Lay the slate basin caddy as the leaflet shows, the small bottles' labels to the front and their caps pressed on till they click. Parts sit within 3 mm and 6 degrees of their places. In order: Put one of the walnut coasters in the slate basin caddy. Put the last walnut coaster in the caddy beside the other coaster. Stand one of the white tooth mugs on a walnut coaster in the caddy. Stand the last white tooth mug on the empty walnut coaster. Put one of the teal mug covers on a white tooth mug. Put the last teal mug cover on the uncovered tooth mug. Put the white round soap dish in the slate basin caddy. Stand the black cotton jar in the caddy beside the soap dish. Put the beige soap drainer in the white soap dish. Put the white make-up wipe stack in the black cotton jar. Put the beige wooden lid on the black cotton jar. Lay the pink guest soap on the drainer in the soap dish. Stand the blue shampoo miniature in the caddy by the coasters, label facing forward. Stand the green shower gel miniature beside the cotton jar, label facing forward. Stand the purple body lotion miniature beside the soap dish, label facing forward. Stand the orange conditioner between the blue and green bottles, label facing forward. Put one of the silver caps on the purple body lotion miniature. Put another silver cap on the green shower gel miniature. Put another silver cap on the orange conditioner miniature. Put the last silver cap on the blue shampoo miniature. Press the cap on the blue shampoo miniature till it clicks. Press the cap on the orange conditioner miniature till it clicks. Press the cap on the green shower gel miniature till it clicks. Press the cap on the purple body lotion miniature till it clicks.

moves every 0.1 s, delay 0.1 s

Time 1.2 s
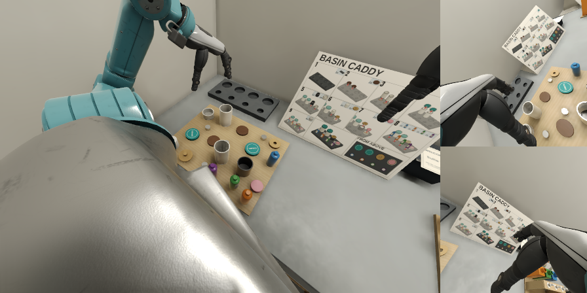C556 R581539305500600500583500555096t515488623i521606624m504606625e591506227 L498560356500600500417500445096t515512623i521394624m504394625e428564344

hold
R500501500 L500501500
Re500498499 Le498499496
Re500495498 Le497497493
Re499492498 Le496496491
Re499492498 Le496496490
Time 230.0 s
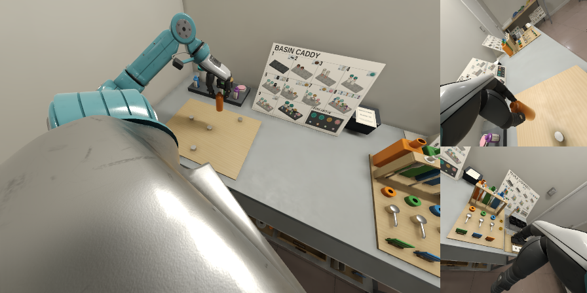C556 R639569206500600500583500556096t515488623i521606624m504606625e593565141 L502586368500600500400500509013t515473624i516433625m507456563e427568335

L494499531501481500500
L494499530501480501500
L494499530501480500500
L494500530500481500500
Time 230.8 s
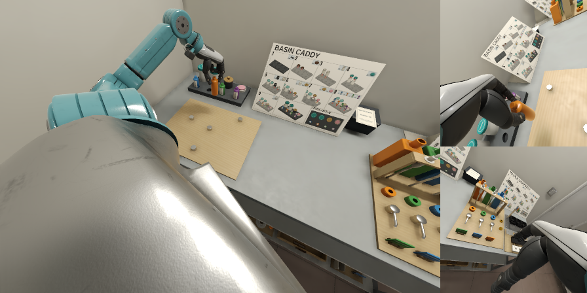C556 R639569206500600500583500556096t515488623i521606624m504606625e593565141 L496586394500600500412500453013t515473624i516433625m507456563e428565338

L494500530500481500500e502485508
L494500530501480500500
L494500530501480500500
L494499530501481500500
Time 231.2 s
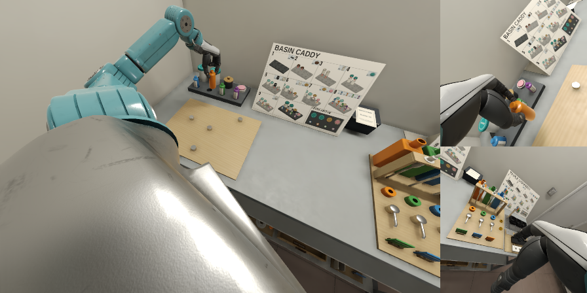C556 R639569206500600500583500556096t515488623i521606624m504606625e593565141 L494587407500600499429500430013t515473624i516433625m507456563e429559341

L494499530500481500500
L495500530500481500500t502491498m500499500
L494500529501481500500e511480511
L493500527501482500500e516500508
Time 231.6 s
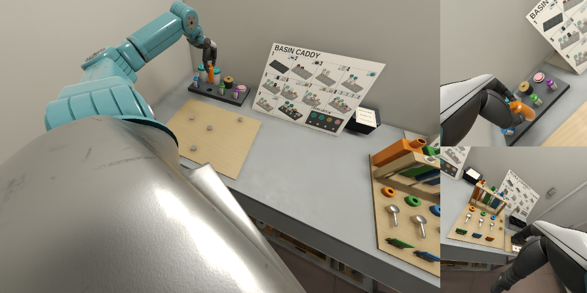C556 R639569206500600500583500556096t515488623i521606624m504606625e593565141 L491587420500600499452499412013t516473624i516433625m507456563e432550346

L494500527501483500500e524514509
L495500528500482500500
L496499526500483500500
L497499521501486500500
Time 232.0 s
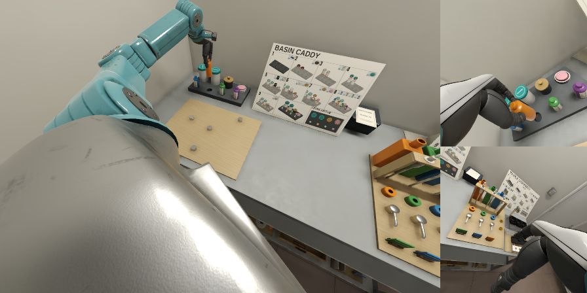C556 R639569206500600500583500556096t515488623i521606624m504606625e593565141 L488587432501600500477500403014t516473624i515433625m507455563e441552350

L498500513501492501500
L499500505500497501500
L500500501
hold
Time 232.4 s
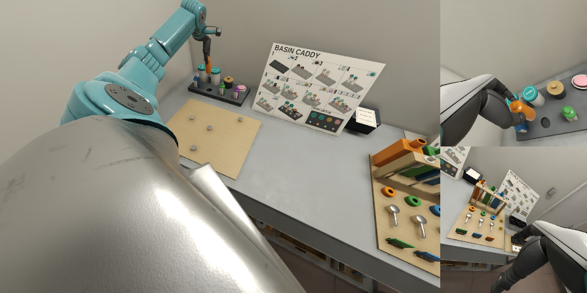C556 R639569206500600500583500556096t515488623i521606624m504606625e593565141 L487586438500600500490500401014t516473624i515433625m507455563e449554352

L501500500501500500500
L500506499501497500500
L500514499500493500500
L500524499500488500500
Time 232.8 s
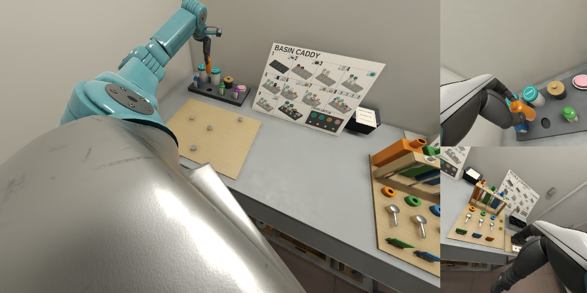C556 R639569206500600500583500556096t515488623i521606624m504606625e593565141 L487587438500600501492501400014t516473624i515433625m507455563e449554352

L500532499500483500500
L500534499500482500500
L500532499500483500500
L500527499500488501500
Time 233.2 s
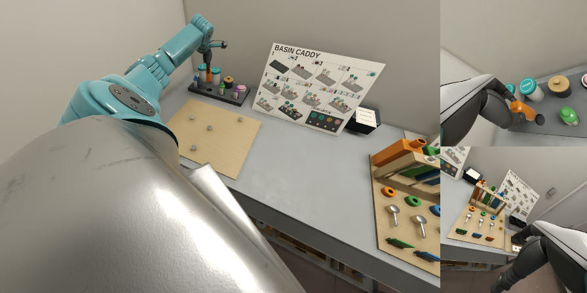C556 R639569206500600500583500556096t515488623i521606624m504606625e593565141 L487599437500600500513500401014t517473624i515433625m507455563e452560351

L500523500500494501500
L500515500
L500507499
L500501500
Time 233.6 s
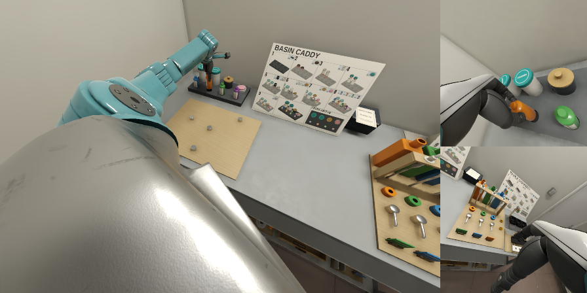C556 R639569206500600500583500556096t515488623i521606624m504606625e593565141 L487609437499600500525500403014t517473624i515433625m507455563e455564350

hold
hold
L500501500
L500503501500500499500
L499505501
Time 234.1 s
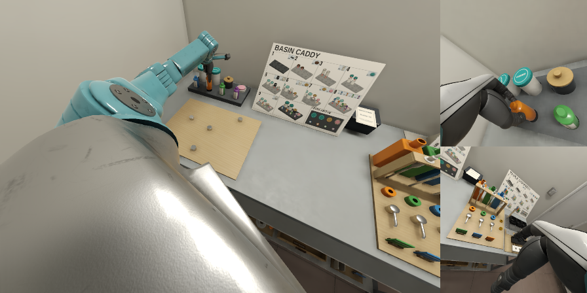C556 R639569206500600500583500556096t515488623i521606624m504606625e593565141 L487610437500600500524500403014t517473624i515433625m507455563e455564350

L499505500
L500505500
L500505500
L500505500t500491498
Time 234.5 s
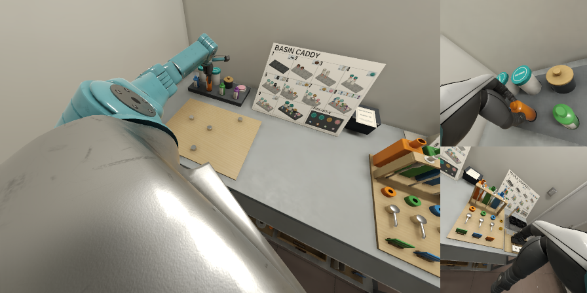C556 R639569206500600500583500556096t515488623i521606624m504606625e593565141 L487612437500600500524500403014t517473624i515433625m507455563e455564350

L500505500
L500505500499500500500
L500505500
L500505500
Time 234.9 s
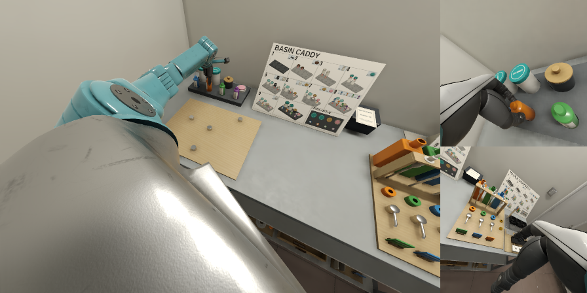C556 R639569206500600500583500556096t515488623i521606624m504606625e593565141 L487614437500600499524499403014t516473624i515433625m507455563e456565350

L500504500
L500503500
hold
hold
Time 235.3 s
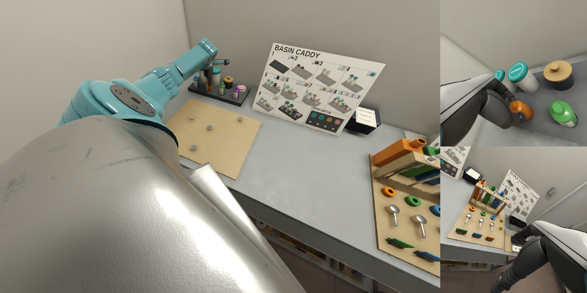C556 R639569206500600500583500556096t515488623i521606624m504606625e593565141 L487616437500600499524499403014t516473624i515433625m507455563e457566350

L500500500
Lt500496499i500504499
Lt500501500i500499500
hold
Lt500502500i500498500
Lt500502500i500498500
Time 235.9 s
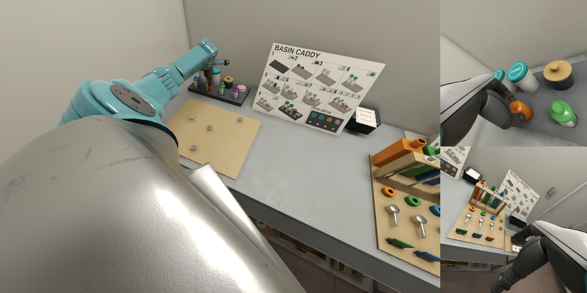C556 R639569206500600500583500556096t515488623i521606624m504606625e593565141 L487616437500600499524499403016t516474625i515431625m507455563e457566350

Lt500503500i500497500
Lt500505500i500496500m500501505
Lm500502507
Lm500502508
Lt499501500m500500506
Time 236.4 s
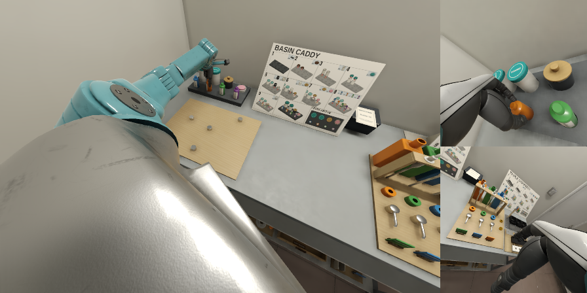C556 R639569206500600500583500556096t515488623i521606624m504606625e593565141 L487616437500600499524499403021t516478625i515428625m507456565e457566350

Lm500499504
Lm500499503
L500500500500504500500
L500500500500510500500
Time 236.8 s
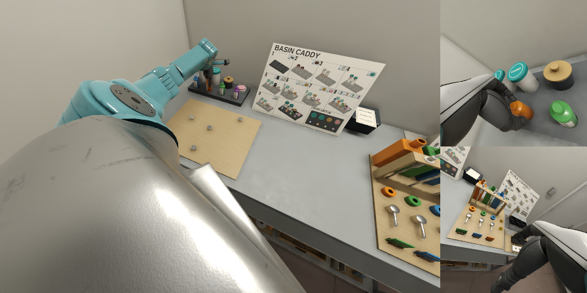C556 R639569206500600500583500556096t515488623i521606624m504606625e593565141 L487616437500600499524499403023t515480625i515426625m507456573e457566350

L500500500500517500500
L500500500500524500500
L500500500500528500500
L500500501500529499500
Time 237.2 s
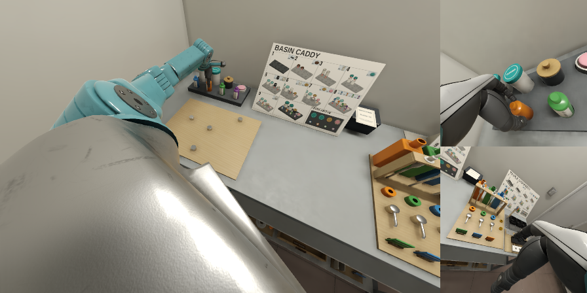C556 R639569206500600500583500556096t515488623i521606624m504606625e593565141 L487616437500600499501499400023t515480625i515426625m507456574e452565349

L500500501500526499500
L500500500500520500500
L500499500501512500500
L500500500500505500500
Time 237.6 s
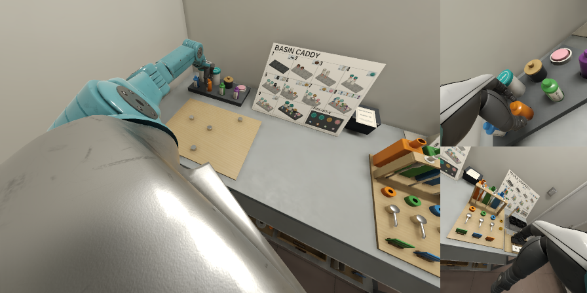C556 R639569206500600500583500556096t515488623i521606624m504606625e593565141 L487616437500600499468500405023t515480625i515426625m507456574e450564349

hold
Lt500499500
L500500500500500500500t500494500i500505500
hold
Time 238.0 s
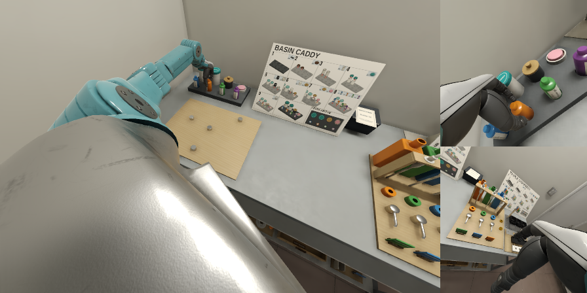C556 R639569206500600500583500556096t515488623i521606624m504606625e593565141 L487616437500600499461500408023t515480625i515426625m507456574e450563349

L500500500t500495500
Lt500495500i500505500
Lt500496500i500505500
Lt500499500i500501500
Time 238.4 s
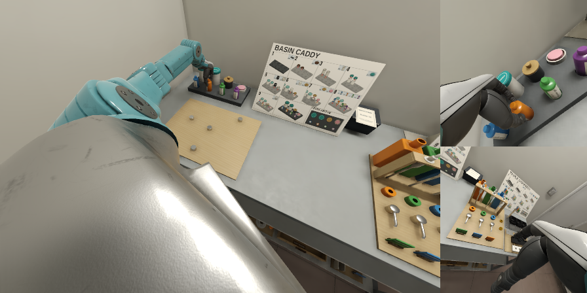C556 R639569206500600500583500556096t515488623i521606624m504606625e593565141 L487616438500600500461500408015t515474625i515431625m507456574e450563349

Lt500496499i500504499m500500499
Lt501491498i501508498m500500497
hold
Lt501489498i501510498m500500497
Lm500500497
Lm500500497
Lm500500497
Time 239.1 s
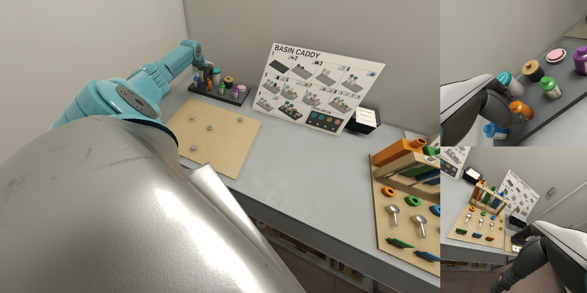C556 R639569206500600500583500556096t515488623i521606624m504606625e593565141 L487616437500600500461500408013t515472625i515433626m507456570e450563349

hold
Lm500500497
hold
Lm500500497
L500500500500496500500
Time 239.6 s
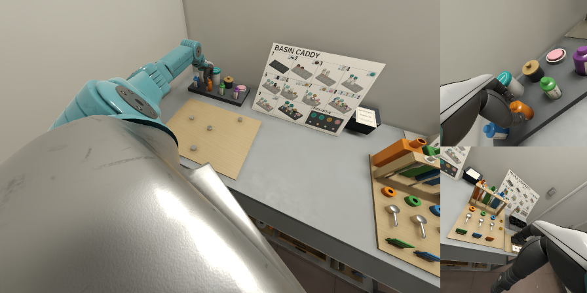C556 R639569206500600500583500556096t515488623i521606624m504606625e593565141 L487616437500600500461500408013t515472625i515433626m507456566e450563349

L500500500500489500500t500490497m500499498
L500501500500480500500
L500501500500472500500
L500500499500468500500
